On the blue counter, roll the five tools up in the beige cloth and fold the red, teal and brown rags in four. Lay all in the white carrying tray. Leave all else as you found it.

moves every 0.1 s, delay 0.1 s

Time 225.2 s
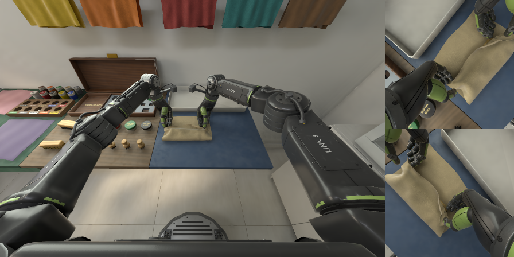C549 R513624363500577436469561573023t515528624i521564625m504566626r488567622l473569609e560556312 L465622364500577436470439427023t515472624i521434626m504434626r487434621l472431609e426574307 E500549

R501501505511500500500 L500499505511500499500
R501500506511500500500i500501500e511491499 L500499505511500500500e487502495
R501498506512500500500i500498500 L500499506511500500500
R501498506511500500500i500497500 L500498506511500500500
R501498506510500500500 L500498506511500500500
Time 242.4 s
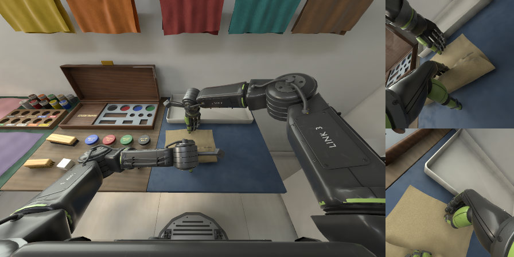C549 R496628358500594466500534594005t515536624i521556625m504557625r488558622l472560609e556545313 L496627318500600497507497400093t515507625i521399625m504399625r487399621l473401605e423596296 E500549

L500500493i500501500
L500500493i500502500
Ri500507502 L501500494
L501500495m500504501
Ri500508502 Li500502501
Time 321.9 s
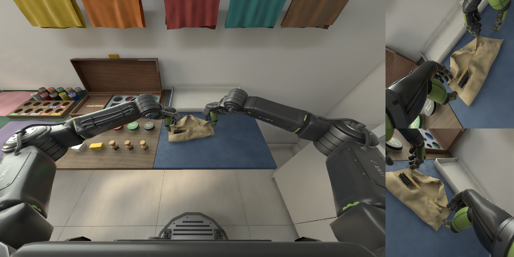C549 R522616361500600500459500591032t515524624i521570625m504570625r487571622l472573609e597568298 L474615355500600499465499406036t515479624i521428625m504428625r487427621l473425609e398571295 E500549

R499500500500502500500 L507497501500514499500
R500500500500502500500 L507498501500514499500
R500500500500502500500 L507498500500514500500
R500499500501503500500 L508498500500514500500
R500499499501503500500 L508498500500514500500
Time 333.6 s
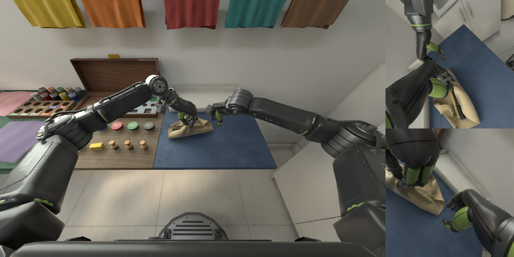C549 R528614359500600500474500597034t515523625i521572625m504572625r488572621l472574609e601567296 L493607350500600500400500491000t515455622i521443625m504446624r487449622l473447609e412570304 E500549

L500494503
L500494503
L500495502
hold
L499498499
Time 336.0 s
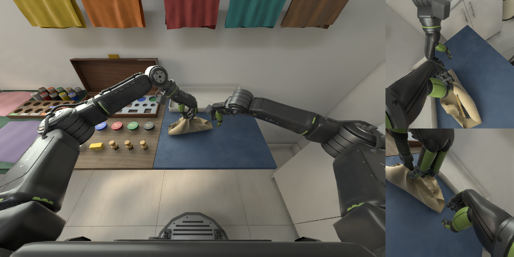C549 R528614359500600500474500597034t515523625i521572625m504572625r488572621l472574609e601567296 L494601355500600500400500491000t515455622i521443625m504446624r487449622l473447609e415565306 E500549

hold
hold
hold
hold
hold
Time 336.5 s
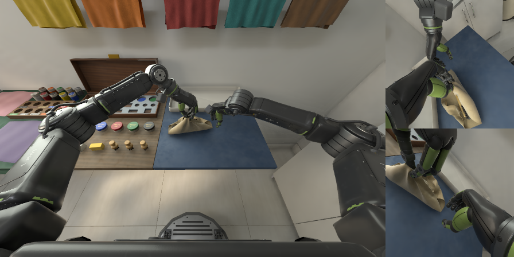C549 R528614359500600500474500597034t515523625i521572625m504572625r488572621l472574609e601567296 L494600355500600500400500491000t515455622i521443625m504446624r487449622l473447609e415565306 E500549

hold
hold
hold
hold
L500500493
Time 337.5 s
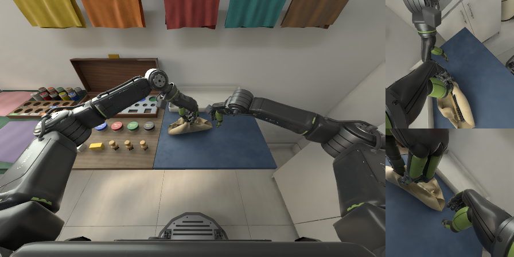C549 R528614359500600500474500597034t515523625i521572625m504572625r488572621l472574609e601567296 L495602349500600500400500491000t515455622i521443625m504446624r487449622l473447609e412567304 E500549

L502506481
L502507482500499499500
L502508483500497499500
L502509483500497500500e493501496
L502511483500497500500
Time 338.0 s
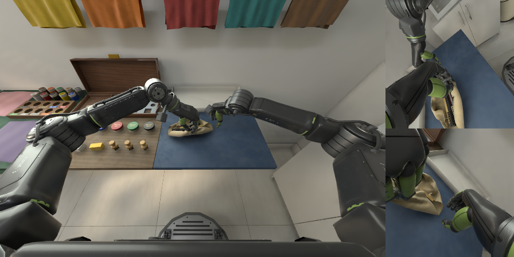C549 R528614359500600500474500597034t515523625i521572625m504572625r488572621l472574609e601567296 L496606339500600500401500488000t515455622i521443625m504446624r487449622l473447609e407570301 E500549

L501511483500496500500
L502512483500497500500
L502512484500497500500
L502512485500497500500
L501513485500498500500
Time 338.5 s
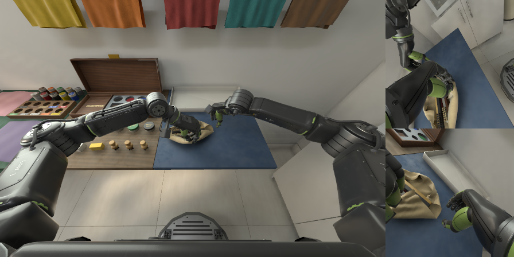C549 R528614359500600500474500597034t515523625i521572625m504572625r488572621l472574609e601567296 L497613331500600500402500482000t515455622i521443625m504446624r487449622l473447609e404572299 E500549

L501513485500498500500
L501513485
L502511487500499500500
L502509488
L501507487
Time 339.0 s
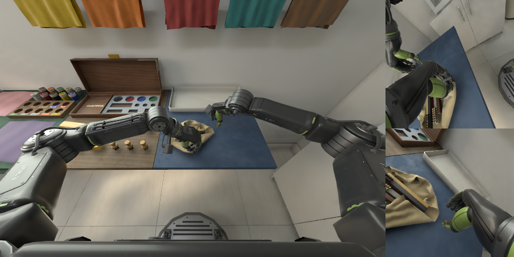C549 R528614359500600500474500597034t515523625i521572625m504572625r488572621l472574609e601567296 L498620323500600500402500479000t515455622i521443625m504446624r487449622l473447609e402576297 E500549

L501505487
L501504488
L501504488
L501503489
L501503490
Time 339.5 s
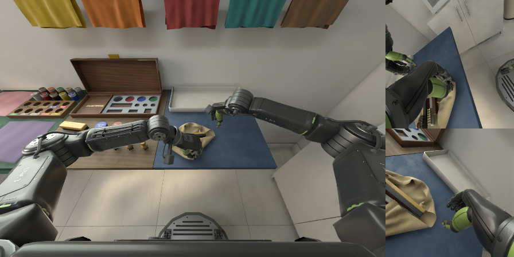C549 R528614359500600500474500597034t515523625i521572625m504572625r488572621l472574609e601567296 L499624317500600500402500479000t514455622i521443625m504446624r487449622l473447609e402579295 E500549

L501502491
L501501493
hold
L500500498
hold
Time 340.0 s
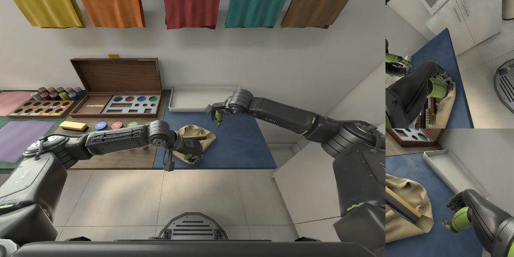C549 R528614359500600500474500597034t515523625i521572625m504572625r488572621l472574609e601567296 L499625314500600500402500479000t514455622i521443625m504446624r487449622l473447609e402580294 E500549

hold
Rt500502500m500499500r500498500l500498500
Rt500507499i499499500m500498500 Lt502497498i500506498m500499500r500497500l499497501
Rt500501500i500498501 Lt501508501i500497499m500493501r500491500l498491501
Lt501516502i500492500m500490501r501490500l500490500
Rt500498500 Lt500516502i500490500m500491501r501491500l500492500
Lt500510502i500494501r500493500l501493500
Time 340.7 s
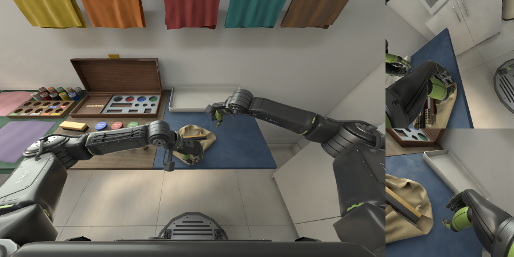C549 R528614359500600500474500597030t515525625i521570626m504570625r488570621l472572609e601567296 L499625314500600500402500479013t515466623i521439625m504438625r488440621l472438609e402580294 E500549

hold
hold
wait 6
L500498499t500503500i500496500m500496501r500496500l500496500
L499495499500499500500
L498490499500498500500m500497500
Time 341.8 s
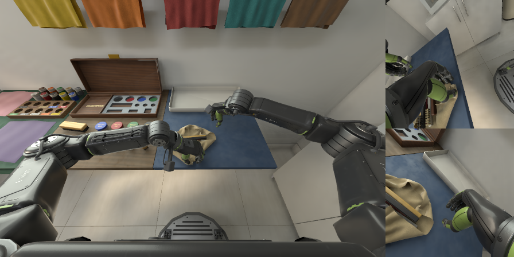C549 R528614359500600500474500597030t515525624i521570626m504570625r488570621l472572609e601567296 L499625314500600500402500479024t515473625i521434626m504434625r487433621l473431610e402580294 E500549

L498485500500496500500
L497482500500495500500
L496482501500494500500
L495484501500494500500
L493489501500493500500
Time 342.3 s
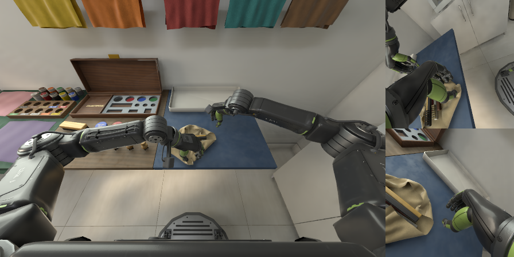C549 R528614359500600500474500597030t515525624i521570626m504570625r488570621l472572609e601567296 L498618314500600500404500471029t515475625i521431626m504431625r487430621l472429610e400577295 E500549

R500498499500499500500 L492492501500492500500
R500498497 L490493502500491500500e492494496
R500498495500499500500 L487493503500490500500
R499499491500498500500 L484494503501489500500
R499499488500497500500 L482494504500488500500
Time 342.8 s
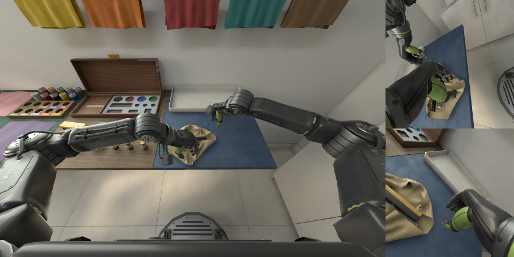C549 R528614358500600500473500596030t515525624i521570626m504570625r488570621l472572609e601567296 L493613315500600500410500456029t515475625i521431626m504431625r487430621l472429610e396574293 E500549

R499499485500496500500 L481494505500487500500
R499499483500496500500 L481495505500487500500
R499498483500496500500 L481496505500487500500
R499498483500496500500 L481496506500486501500
R498499484500496500500 L482497506500486501500
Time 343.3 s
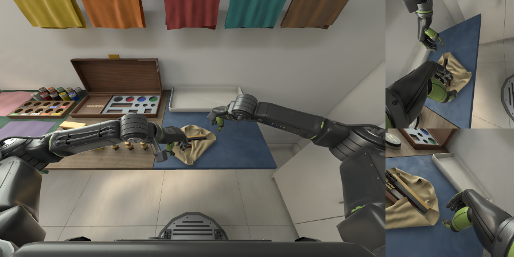C549 R528614351500600500466500594030t515525624i521570626m504570625r488570621l472572609e605567293 L483611318500600500423500436029t515475625i521431626m504431625r487430621l472429610e389573287 E500549

R498499486500497500500 L483498506500486500500
R497499487500498500500 L485498506500487500500
R496500488500498500500 L487498506500488500500
R495500488 L489499507500488500500
R495500488500499500500 L490500508501487501500
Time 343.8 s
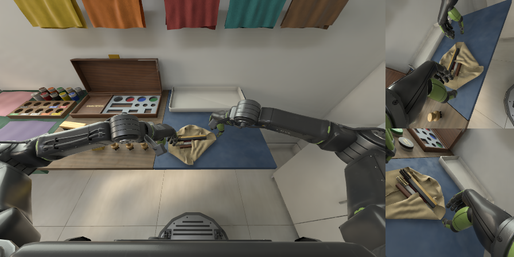C549 R526614343500600500461499592030t515525624i521570626m504570625r488570621l472572609e607568291 L474610322500600500442500419029t515475625i521431626m504431625r487430621l472429610e386572283 E500549

R493500488 L491501509501486501500
R492500489500499500500 L492503509500486500500e503500503
R493500490 L493503509500487500500
R494500491500499500500 L493502508500489500500
R495500492 L495502506500491500500
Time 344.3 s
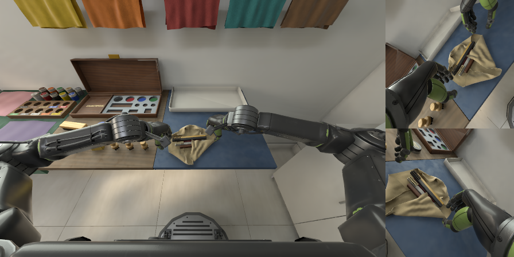C549 R522614338500600500460500591030t515525624i521570626m504570625r488570621l472572609e606569292 L469611327500600500464500407029t515475625i521431626m504431625r487430621l472429610e386573284 E500549

R496500494 L496502505500493500500
L498501502500496500500
R499499498
L500499499
hold
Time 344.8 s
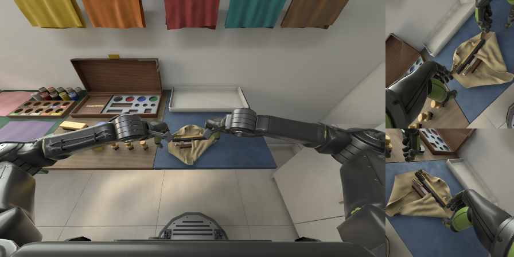C549 R521614335500600500459500591030t515525624i521570626m504570625r488570621l472572609e605569292 L467613330500600500475500403029t515475625i521431626m504431625r487430621l472429610e387574284 E500549

L499498499i500501500m500501500r500501500l500501500
L490497499
L479495499501502500500
R500499499 L470493499501503500500
L465492499500503500500
L463492499500504500500
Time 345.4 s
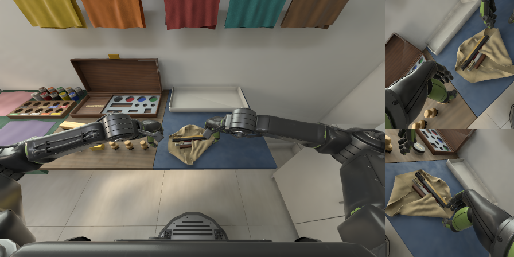C549 R521614335500600500459499591030t515525624i521570626m504570625r488570621l472572609e605569292 L459611330500600501472501404029t515475625i521432626m504432625r487431621l472429610e381571277 E500549

L464492499500504501500
L470493499500503501500
L477494500500502500500
L488497499
hold
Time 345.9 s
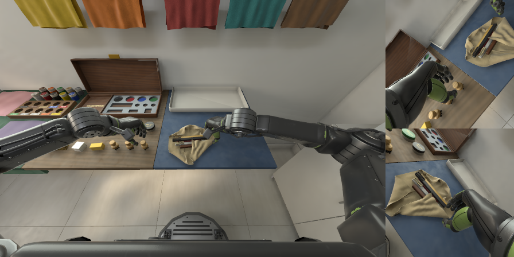C549 R521614336500600500459500591030t515525624i521570626m504570625r488570621l472572609e605569293 L442608330500600500467500406029t515475625i521432626m504432625r487431621l472429610e371563262 E500549

hold
hold
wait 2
R500499498499500500500
R498500496498499501500
R496501494497499503500
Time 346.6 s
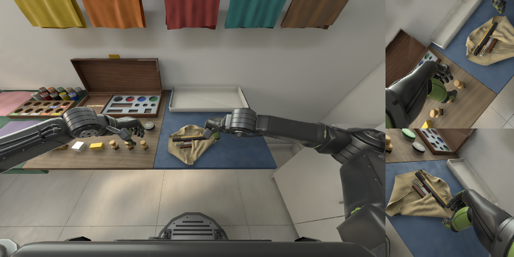C549 R521614335500600500459500591030t515525624i521570626m504570625r488570621l472572609e605569293 L441608330500600500467500406029t515475625i521432626m504432625r487431621l472429610e371563261 E500549

R493501492495500505500
R491502489493500506500e499499501
R488502486492500508500e499498501
R486501484490500510500
R484500481487500511500e500501500
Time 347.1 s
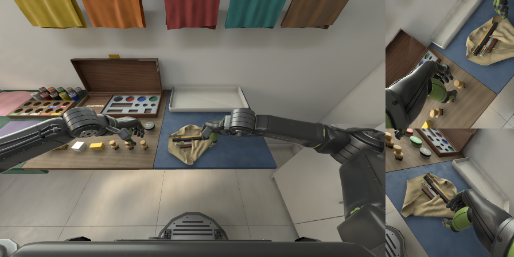C549 R516616330490599489458506591030t515525624i521570626m504570625r488570621l472572609e605569293 L441607330500600500467500406029t515475625i521432626m504432625r487431621l472429610e371563261 E500549

R482498479485500512500e499500501
R479496477484501514500e500501500
R478493476482502516500e501501499
R477489476480503517500e500501500
R477485477479505517500e499502500
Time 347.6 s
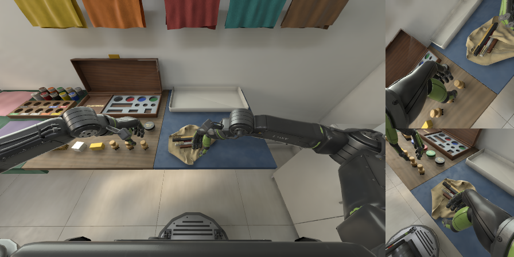C549 R504614318467586462456521587030t515525624i521570626m504570625r488570621l472572609e605570293 L441607330500600500467500406029t515475625i521432626m504432625r487431621l472429610e371563261 E500549

R477481477477506518500e499502500
R477476480475507519500e500501500
R478472484473509520500e499502500
R479468489471511520500e499502500
R481467495469512520500e499503500
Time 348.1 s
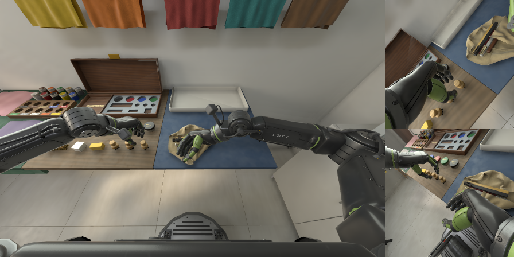C549 R489601306436546438456543578030t515525624i521570626m504570625r488570621l472572609e604571293 L441607330500600500467500406029t515475625i521432626m504432625r487431621l472429610e371563261 E500549

R484465503467513520500e499503500
R487464511466515520500e499502500
R491466518465517519500e499504499
R494470525464518518500e498504500
R498475533462519516500e499503500
